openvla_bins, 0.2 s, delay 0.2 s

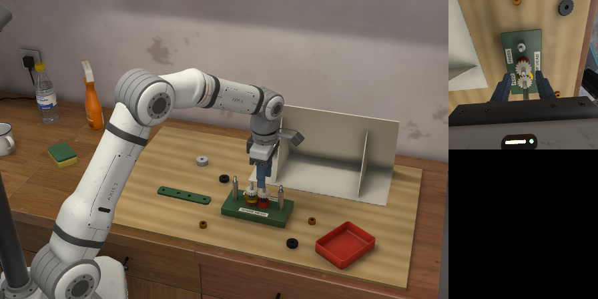R 105 75 1602, 2 83 55, -36 52 -77, 43. Base. Camera 1077, -2 -83 -55

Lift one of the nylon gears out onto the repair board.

128 137 134 128 128 128 99 128 128 128
